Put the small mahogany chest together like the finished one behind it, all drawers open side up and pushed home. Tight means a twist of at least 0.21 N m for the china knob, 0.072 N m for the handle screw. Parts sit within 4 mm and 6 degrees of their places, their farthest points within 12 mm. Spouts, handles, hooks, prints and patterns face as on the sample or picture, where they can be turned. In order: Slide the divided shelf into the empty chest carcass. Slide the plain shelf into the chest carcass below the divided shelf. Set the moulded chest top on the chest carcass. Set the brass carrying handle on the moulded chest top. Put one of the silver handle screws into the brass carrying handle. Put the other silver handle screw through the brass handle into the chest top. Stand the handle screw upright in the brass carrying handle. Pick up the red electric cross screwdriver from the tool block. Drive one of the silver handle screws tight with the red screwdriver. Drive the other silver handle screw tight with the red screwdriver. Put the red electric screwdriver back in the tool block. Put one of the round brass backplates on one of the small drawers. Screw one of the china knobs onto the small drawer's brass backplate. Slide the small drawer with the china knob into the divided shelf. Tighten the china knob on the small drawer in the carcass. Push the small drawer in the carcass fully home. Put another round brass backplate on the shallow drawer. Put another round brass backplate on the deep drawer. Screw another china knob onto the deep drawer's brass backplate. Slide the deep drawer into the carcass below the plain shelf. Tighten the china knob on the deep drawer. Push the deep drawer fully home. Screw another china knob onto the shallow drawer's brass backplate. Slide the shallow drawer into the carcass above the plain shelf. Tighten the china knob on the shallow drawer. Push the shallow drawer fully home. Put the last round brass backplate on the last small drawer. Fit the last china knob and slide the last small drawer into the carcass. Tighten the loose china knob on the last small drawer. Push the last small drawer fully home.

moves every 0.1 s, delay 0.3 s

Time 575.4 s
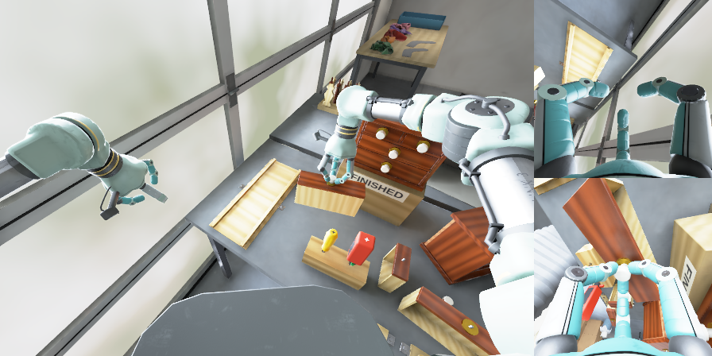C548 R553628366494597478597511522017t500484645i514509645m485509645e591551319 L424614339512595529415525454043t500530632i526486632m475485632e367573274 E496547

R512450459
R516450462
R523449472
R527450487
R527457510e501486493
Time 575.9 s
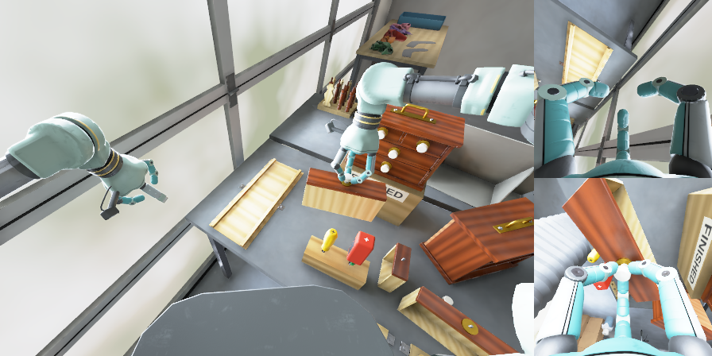C548 R557608349494597478597511522017t500484645i514509645m485509645e606536309 L424614339512595529415525454043t500530632i526486632m475485632e367573274 E496547

R523466529
R516478538
R510484535
R505491522
hold
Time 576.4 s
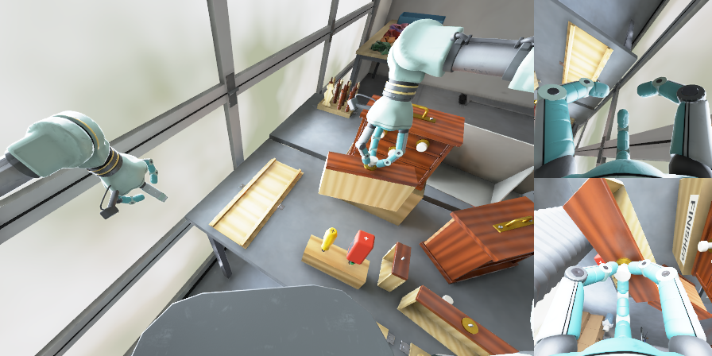C547 R567592353493597477597512522017t500484645i514509645m485509645e607529306 L424613340512595529415525454043t500530632i526486632m475485632e367572275 E496547

hold
hold
hold
hold
hold
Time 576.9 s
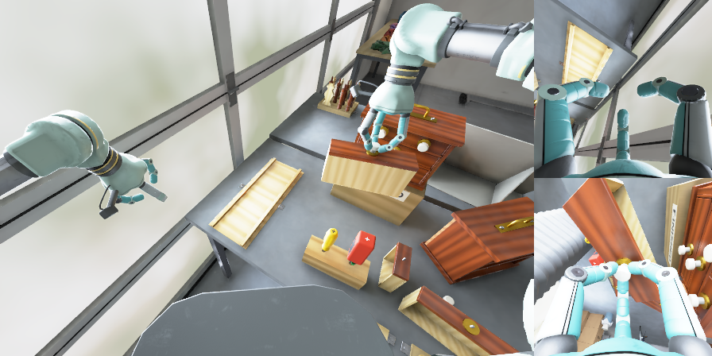C548 R569590359494597477597511522017t500484645i514509645m485509645e603528308 L424613339512595529415525454043t500530632i526486632m475485632e367572274 E496547

Ri465479468m536480469
R499499500
R499499500
hold
hold
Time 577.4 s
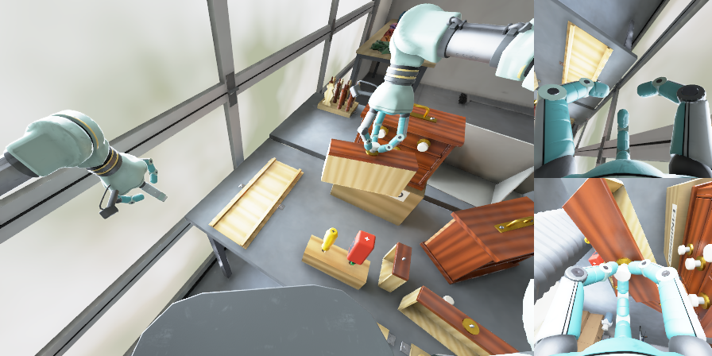C548 R569590359494597477597511522017t500484645i514508645m485509645e603528308 L424613339512595529415525454043t500530632i526486632m475485632e367572274 E496547

R500498499
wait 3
B500499500
B497495498
B492486494
B485476490
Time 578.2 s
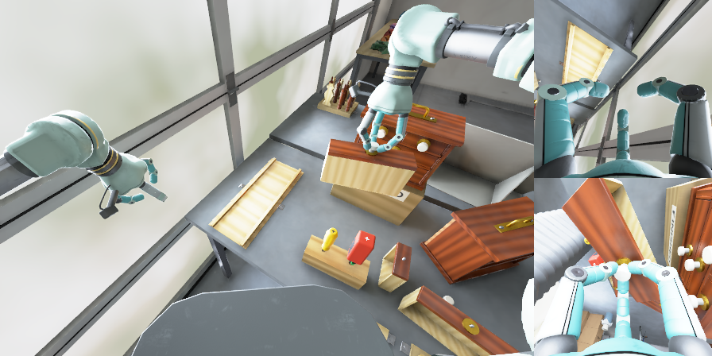C548 R568590360494597477597511522017t500484645i514508645m485509645e603529309 L424613339512595529415525454043t500530632i526486632m475485632e367572274 E496547

B480467486
B474459482
B470452479
B466446477
B464442475
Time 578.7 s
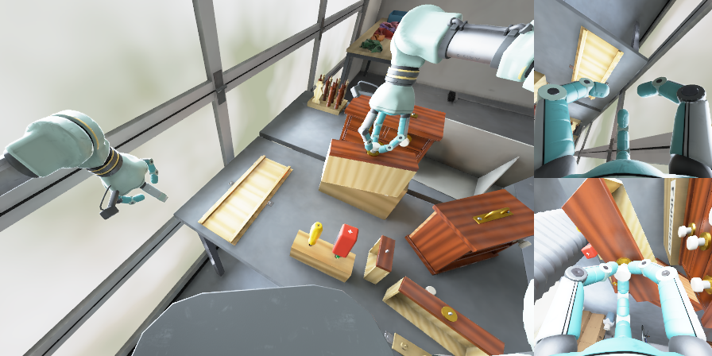C548 R570590359494597477597511522017t500484645i514508645m485509645e602529309 L425613339513595529415525455043t500530632i526486632m475485632e365572274 E496547

B463440474
B462440474
B462440474
B463442475
B466446476
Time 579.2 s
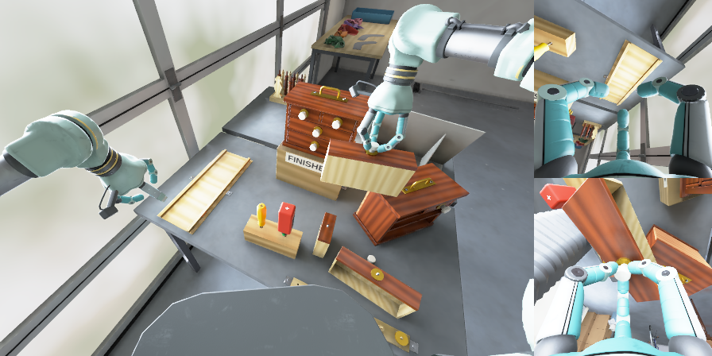C548 R568590359494597477597511522017t500484645i514508645m485509645e603528308 L424613339512595529415525454043t500530632i526486632m475485632e367572274 E496547

B470451479
B474458482
B479466485
B485475489
B491484493
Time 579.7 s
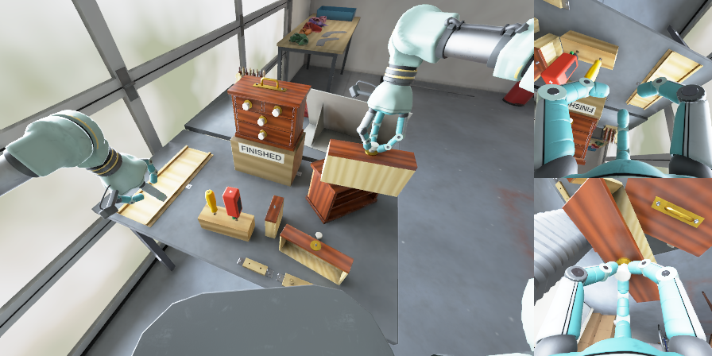C547 R568590360493597477597512522017t500484645i514508645m485509645e601529310 L423613340512595529414525454043t500530632i526486632m475485632e365572275 E496547

hold
hold
hold
hold
hold
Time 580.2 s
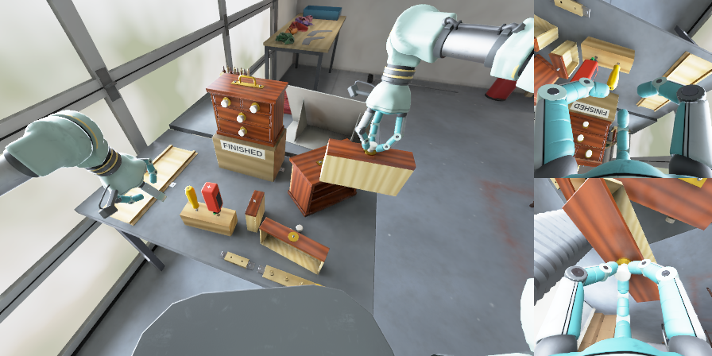C547 R568590360494597477597512522017t500484645i514508645m485509645e601529310 L423613340512595529415525454043t500530632i526486632m475485632e366572275 E496547

hold
hold
hold
hold
hold
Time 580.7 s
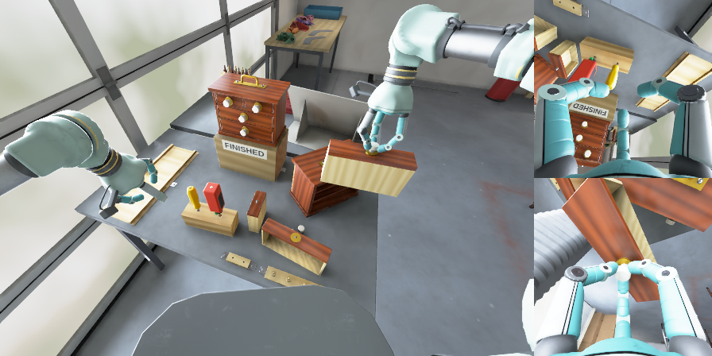C547 R568590360494597477597512522017t500484645i514508645m485509645e602529309 L424613339512595529415525454043t500530632i526486632m475485632e367572275 E496547

hold
hold
hold
hold
Re498506503
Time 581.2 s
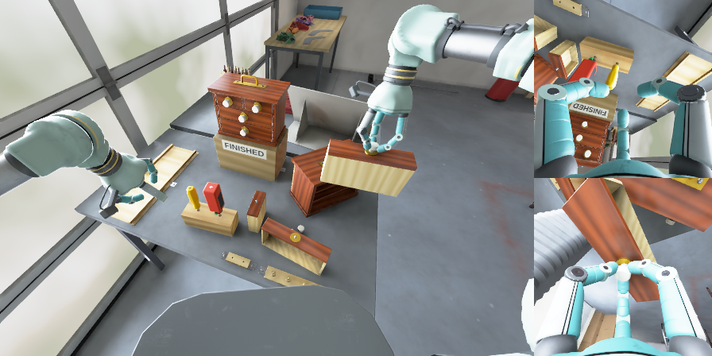C548 R568590360494597477597511522017t500484645i514508645m485509645e603529309 L424613339512595529415525454043t500530632i526486632m475485632e367572274 E496547

Ri464480468m535479470e500513504
Re501520506
Re501522506
Re500523507
Re499522507
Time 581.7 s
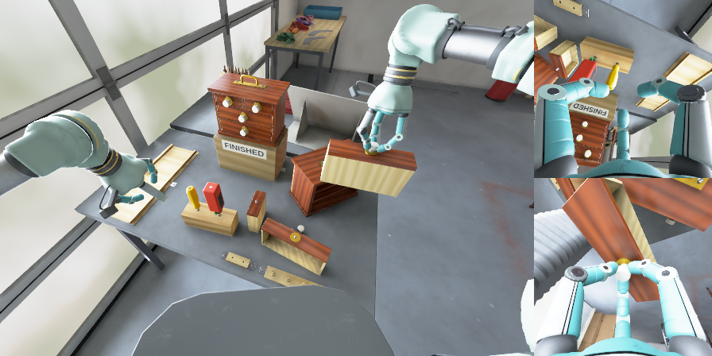C548 R568590360494597477597512522017t500484645i514509645m485509645e604532309 L424613339512595529415525454043t500530632i526486632m475485632e367572274 E496547

Re498522507
Re498520505
R504493493500497500500
R510485484501493500500
R520486472504488499500
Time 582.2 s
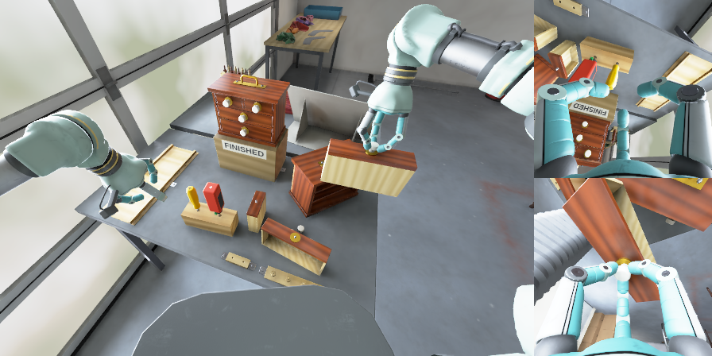C548 R569590360494597477597511522017t500484645i514509645m485509645e605540310 L424613339512595529415525454043t500530632i526486632m475485632e367572274 E496547

R531497461507483499500
R537515456511480499500
R538532458514480499500e549538454
R534545465517481500500
R530553472520483501500
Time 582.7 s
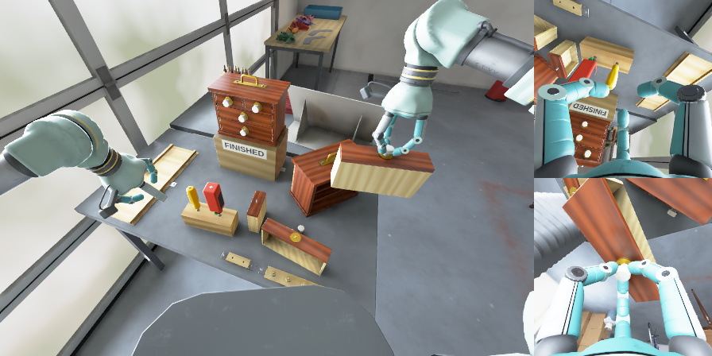C548 R577589349498599483592508540017t500484645i514509645m485509645e618543300 L424613339513595529415525454043t500530632i526486632m475485632e367572274 E496547

R525558479523484502500
R520561483526485503500
R514560487528485504500
R508556491529487506500
R503552495529488507500
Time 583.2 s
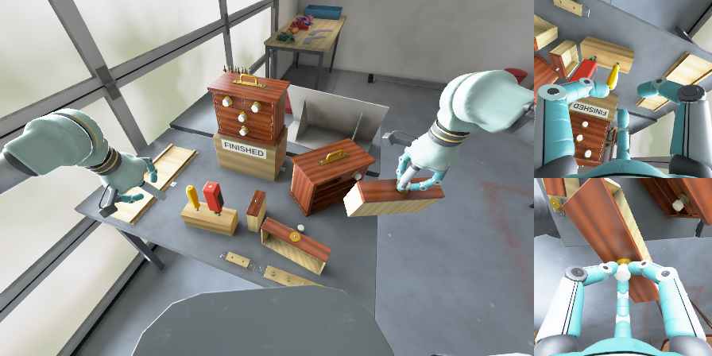C548 R589611339498599512579494561017t500484645i513509645m485509645e635560276 L424613340512595529415525454043t500530632i526486632m475485632e367572275 E496547

R500548498529490508500
R497544500528491508500
R495536499524493508500
R494529499520494508500
R495524499518495507500
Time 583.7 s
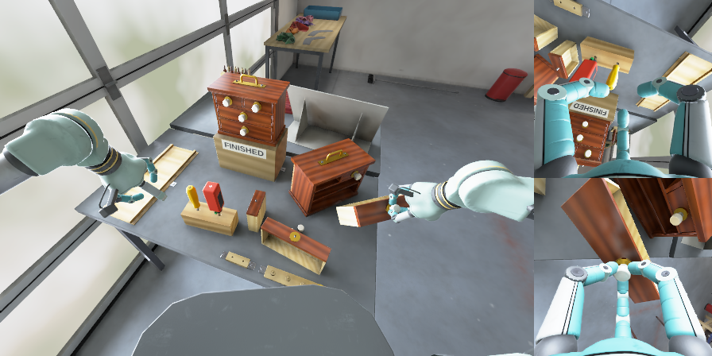C547 R591634338485586549569474567017t500484645i513509645m484509645e642563256 L424613340512595529415525454043t500530632i526486632m475485632e367572275 E496547

R495522499517496507500m536481469e498517495
R494521499516496507500
R494519499516497507500
R494521499515497506500
R494519499515497506500
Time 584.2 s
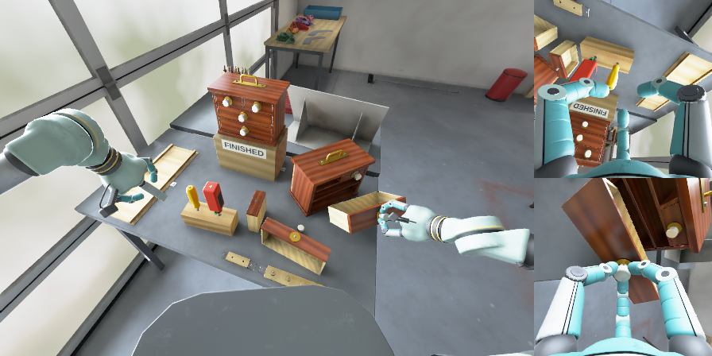C547 R589645339473568568568464564017t500484645i513509645m485509645e642567252 L424613340512595529415525454043t500530632i526486632m475485632e367572275 E496547

R493519500515497506500e489552475
R493519501515498507500
R495520501515499506500
R497520502515499506500
R500524501514500505500
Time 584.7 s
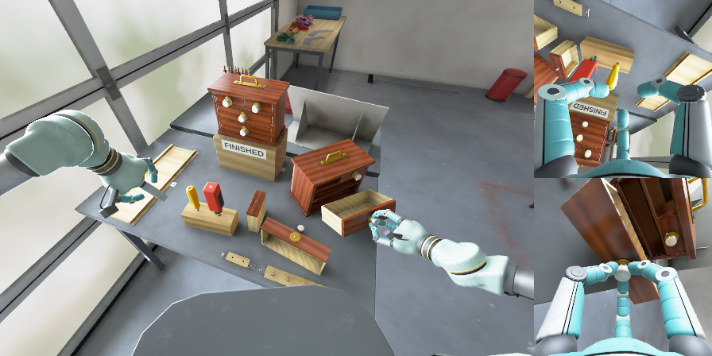C547 R585654340463549579569458559017t500484645i513509645m485509645e639584245 L424613340512595529415525454043t500530632i526486632m475485632e367572275 E496547

R500528503514500505500
R499528503513500505500
R496519503510500504500
hold
R498499501503501501500
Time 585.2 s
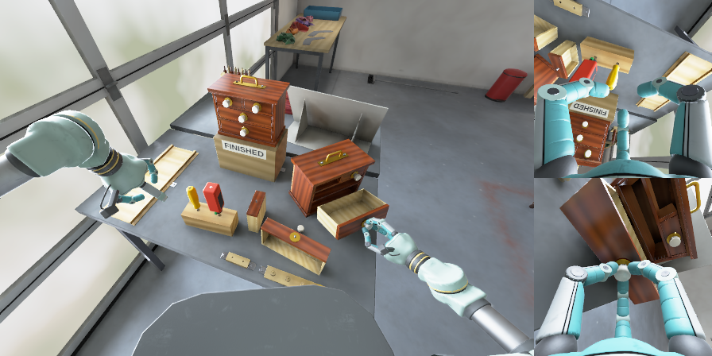C547 R585665342459531586572453551017t500484645i513509645m485509645e614622226 L424613340512595529415525454043t500530632i526486632m475485632e367573276 E496547

hold
R500497499
hold
hold
hold
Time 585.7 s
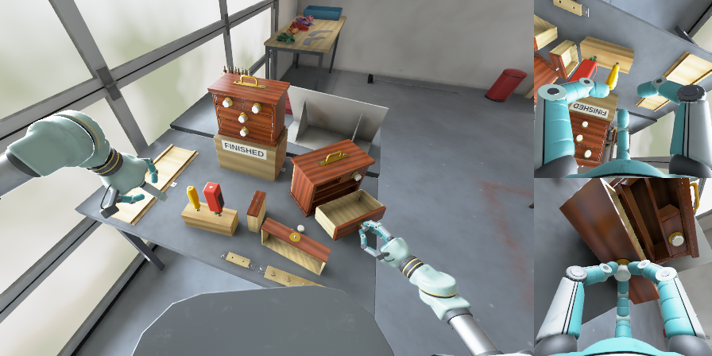C547 R584667343459526588573452548017t500484645i513509645m485509645e607628224 L424614340512595529415525454043t500530632i526486632m475485632e367573275 E496547

hold
hold
R500497499
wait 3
R499501501504498501500i466479468m536480470
R497503503507498501500
R495503507507498501500
R493501510505499501500
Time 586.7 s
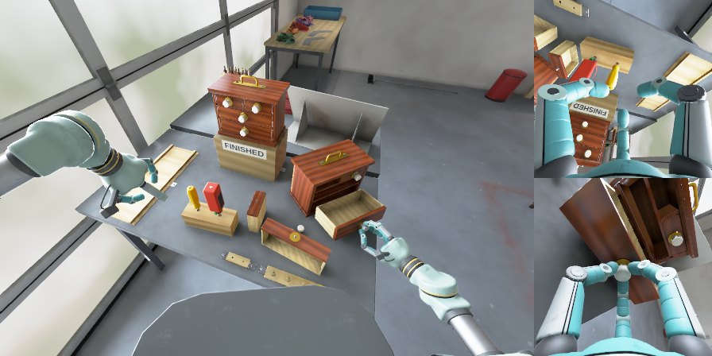C547 R584667343459525588573452548017t500484645i513508645m485509645e607628225 L424614340512595529415525454043t500530632i526486632m475485632e367573275 E496547

R493499512
R494499512
R495498510501500500500
R496498508
R496498506
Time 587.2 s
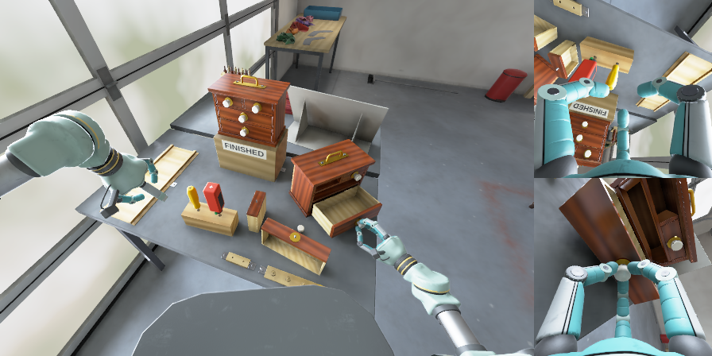C547 R582668347457519588573450546017t500484645i513508645m485509645e601633229 L424614340512595529415525454043t500530632i526486632m475485632e367573275 E496547

R496498505
R497498503
hold
hold
hold
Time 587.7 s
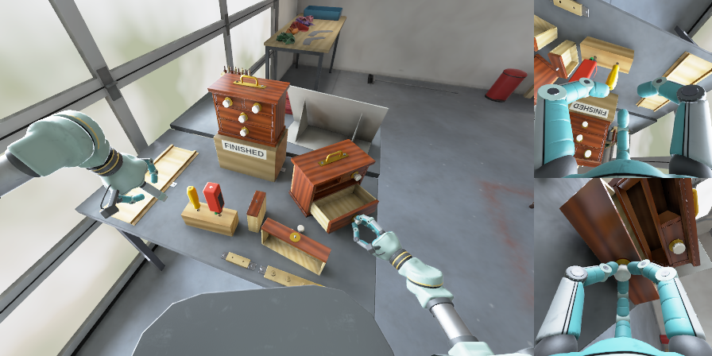C547 R580668350457519588573449546017t500484645i513508645m485509645e600633232 L424614340512595529415525454043t500530632i526486632m475485632e367573275 E496547

R499502501
R498506503
R497509506
R495510509
R492506516
R488503524
R486500530
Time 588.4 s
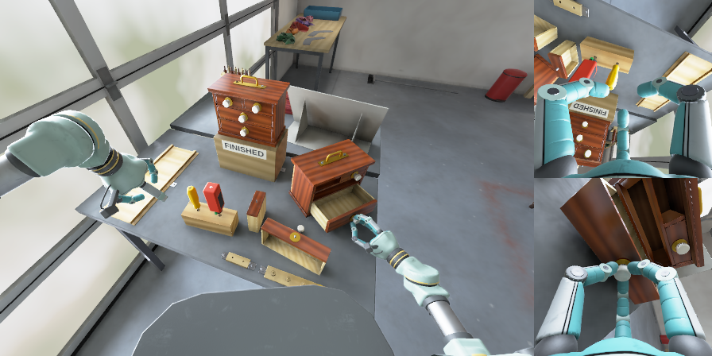C547 R580671352457519588573449546017t500484645i513508645m485509645e598635235 L424614340512595529415525454043t500530632i526486632m475485632e367573275 E496547

R484499532
R485499532
R486498529
R490498520
hold
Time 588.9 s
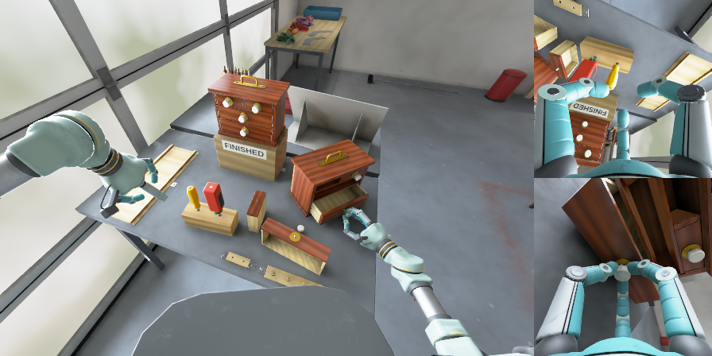C547 R574672363457518588573449546017t500484645i513508644m485509645e594636246 L424614340512595529415525454043t500530632i526486632m475485632e367573275 E496547

hold
hold
hold
R500498499499500500500
R500499500498500501500e499501503
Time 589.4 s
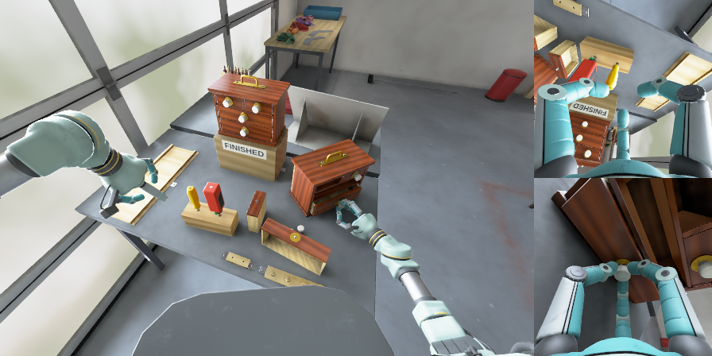C547 R571672369457518588573449546017t500484645i513508644m485509645e592636251 L424614340512595529415525454043t500530632i526486632m475485632e367572275 E496547

R501499500494500510500e502499505
R501499500490500521500
R501499499486500530500
R501499499484500533500
R502499499483499534500
R502498499484499532500
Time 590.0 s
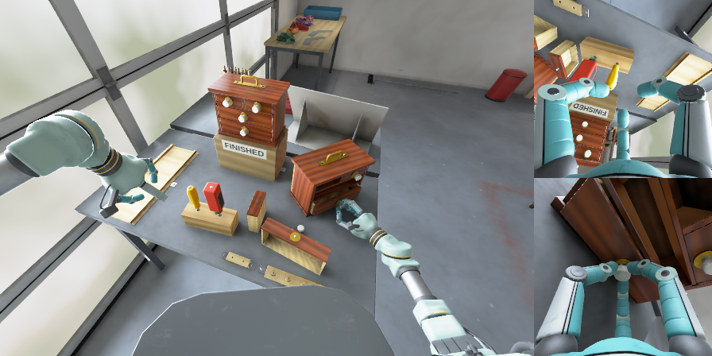C547 R571672370454519587579463549017t500484645i513508644m485509645e594636253 L424613340512595529415525454043t500530632i526486632m475485632e367572275 E496547

R501498499489499523500t499528481i463483469m533477471
R500498499494500512500
Rt499529481i461487469m529475472
hold
Rm529474472
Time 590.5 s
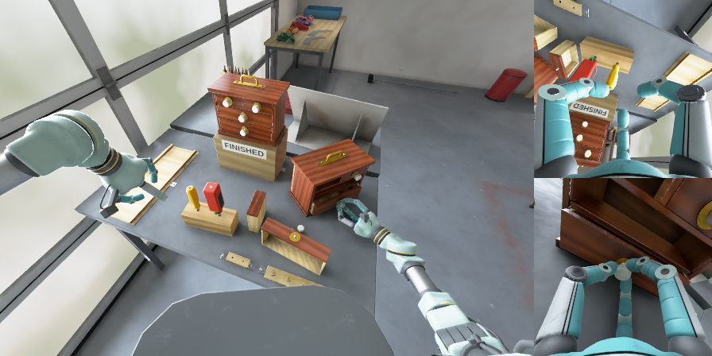C547 R571672369446515583584510553017t500483645i517503645m490512644e596633256 L424613340512595529415525454043t500530632i526486632m475485632e367572275 E496547

hold
R500498499501500497500t500516491i478491487m517486488
R500498499504500492500t500501500i499500500m501500500
R500498499506500487500t500499500i501500500m499501500
R499498499508500485500t500498500i501501500m498501500
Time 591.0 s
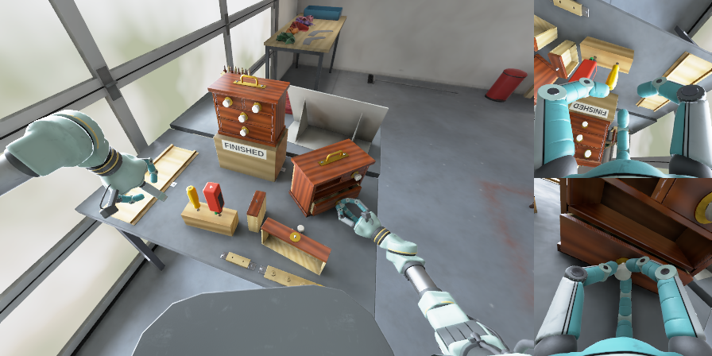C547 R571672369447516583585510552018t500483645i517504645m489512644e596633256 L424613340512595529415525454043t500530632i526486632m475485632e367572275 E496547

R499498499508500484500t500498499i501501499m499501499
R499498498508500483500
R499498498510500479500
R499498497512500470500
R499498497514501460500e497504488
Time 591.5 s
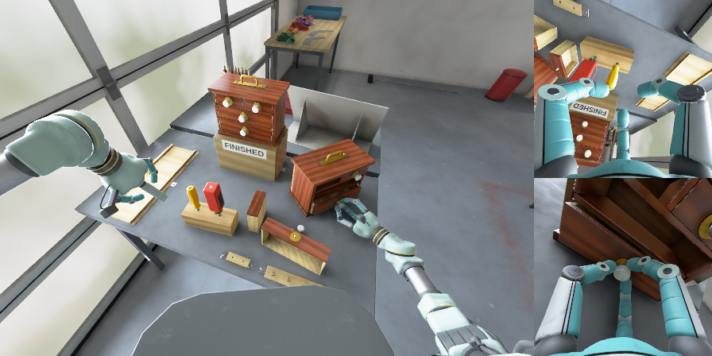C547 R571672369451518585584486552024t500480645i519506644m485514645e596634254 L424613340512595529415525454043t500530632i526486632m475485632e367572275 E496547

R498498496517501450500m501499499
R498498496518502448500
R498498497517501451500m501500500
R499498497513501464500
R500498498508501479500
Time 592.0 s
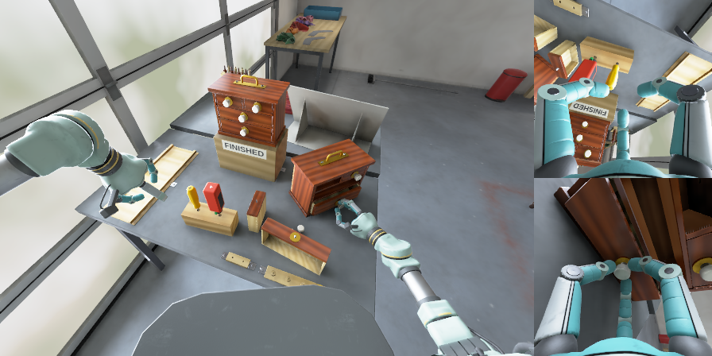C547 R571672369463525590562434543024t500480645i519506644m486514644e595635249 L424613340512595529415525454043t500530632i526486632m475485632e367572275 E496547

hold
Ri501501501m498500501
Rt500498501i501503501m496499501
Ri501505502m495499502
Rt500497501i501504501m495499501
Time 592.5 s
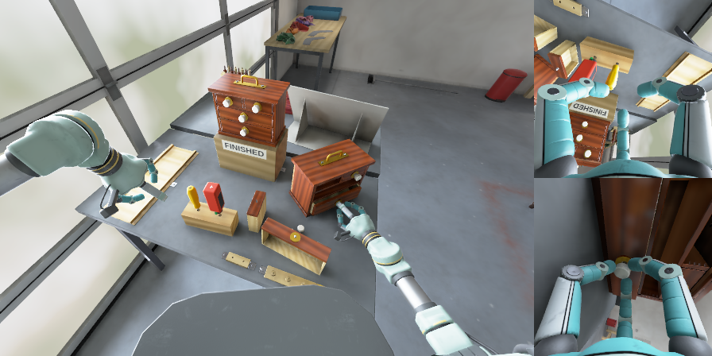C547 R571672368473525593537413534024t500479645i519506645m486514644e595636247 L424613340512595529415525454043t500530632i526486632m475485632e367572275 E496547

Rt500498501i501503501m496499501
hold
R501500499
hold
hold
hold
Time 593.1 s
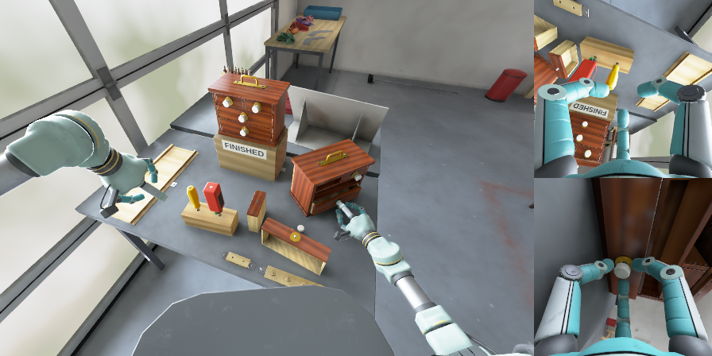C547 R571672368473525593537413534031t500476646i520511646m480512646e595636247 L424613340512595529415525454043t500530632i526486632m475485632e367572275 E496547

hold
R500499500t500505500i496498500m506496500
R500500500m508495500
Rt500505500i496498500m504498500
R500499500t500505500i496498500m502499500
Rt500505500i499500500m499500500
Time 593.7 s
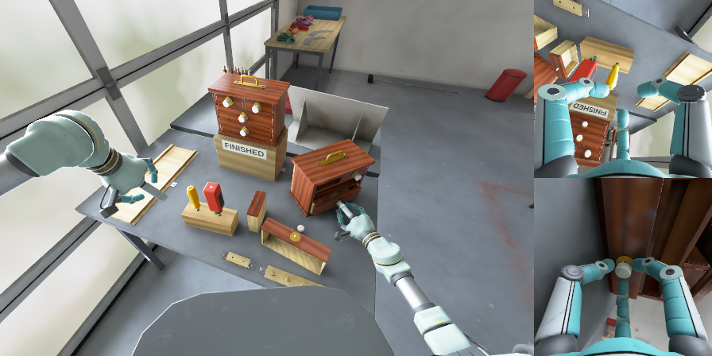C547 R571672369473525593537413534024t500480647i518510647m484509647e594636247 L424613340512595529415525454043t500530632i526486632m475485632e367572275 E496547

Rt500511494i484491491m516490491
Rt500522486i470483479m530482478
R500499500t500526482i466480472m535480471
Ri467481474m534481472
R500499499499500502500t500527483i466481473m535481471
R501499499495500510500t500528481i465480471m536480469
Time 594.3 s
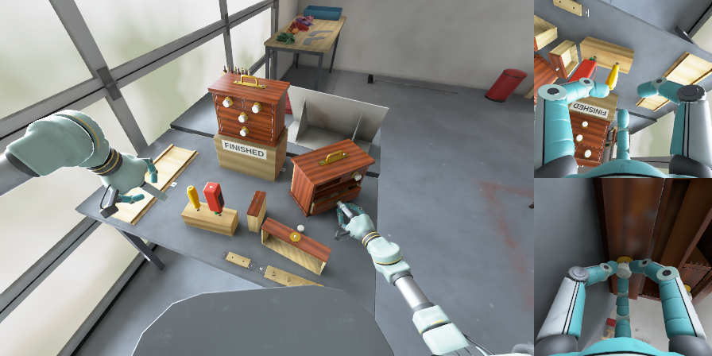C547 R571672369473524593537413534017t500484646i515509646m486508646e593637247 L424613340512595529415525454043t500530632i526486632m475485632e367572275 E496547

R501498499490500519500i465480470m536480468
R502498500486500527500
R502498500485500530500
R502499500485500531500t500529481i462483470m534478469
R501499499485500531500t500529480i460485469m532477470
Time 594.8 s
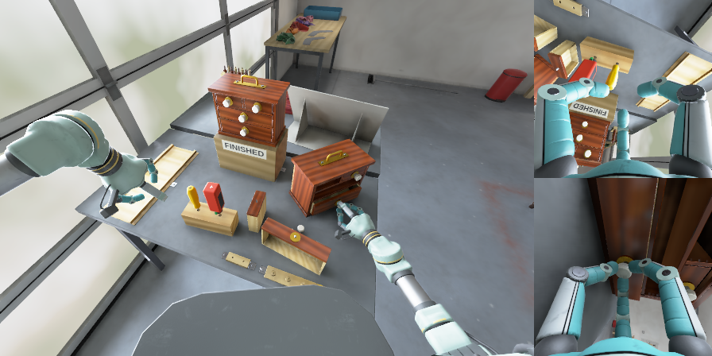C547 R571672369469526591548421539017t500484645i516507645m487509645e599634249 L424613340512595529415525454043t500530632i526486632m475485632e367572275 E496547

R501499499485500531500i459487469m529475471e504495512
R501499499485500531500i458489469m528475472
R501499499485500531500m527474472
R501499499484499531500i457490469
R501499500484499531500i457491469m527473472
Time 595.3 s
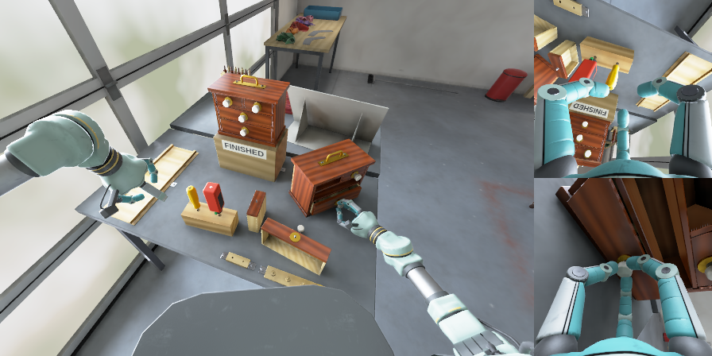C547 R572673369457529586575459552017t500484645i519503645m492511644e602631253 L424613340512595529415525454043t500530632i526486632m475485632e367572275 E496547

R501499500484499531500
R502499500485500531500t501529480i456492469m526472473
R502499500486500529500e494500516
R501499500490500521500t501529480i456493469m525471472
R500499500494500512500
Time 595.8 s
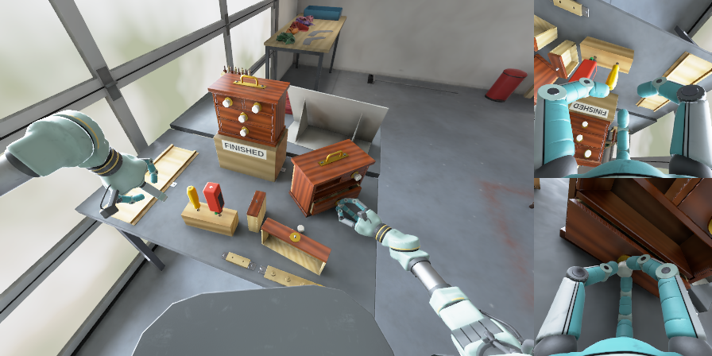C547 R572673369443523579582513556017t500484645i520503645m492511644e602629258 L424613340512595529415525454043t500530632i526486632m475485632e367572275 E496547

Rt501529480i455495468m524469472
Rt501529480i454496468
R500498499t502529480m523467472
Rt502529480i454497468
Rt502529480m523466471
